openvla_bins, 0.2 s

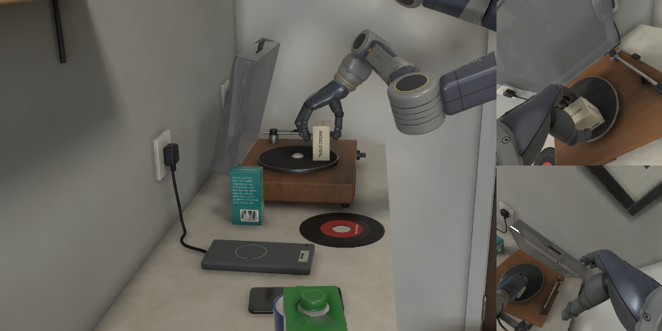R 159 -434 1482, 4 95 31, -98 -2 19, 96, tips 15 -12 123, 21 106 124, 4 106 125, -13 107 122, -28 104 102. L 177 -76 1484, 4 94 33, 98 2 -19, 52, tips 15 -13 124, 21 -80 125, 4 -79 125, -13 -80 122, -28 -82 109. Camera 523, -4 -95 -31

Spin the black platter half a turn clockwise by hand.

128 128 128 128 128 128 255 128 128 128 128 128 128 128 128 128 128 128 128 128 128 128 128 122 126 128 128 128 176 128 134 128 128 121 128 128 121 128 128 121 128 128 122 128
